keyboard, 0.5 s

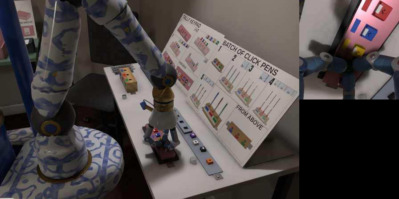R 36 571 658, 1 100 1, 97 -1 24, 11, tips 0 -13 132, 12 7 133, -12 7 133. Camera 596, -1 52 86, 100 2 0

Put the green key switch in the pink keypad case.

> a1 s1 z5 thumb 0 -5 2 index 9 5 4 middle -11 4 4
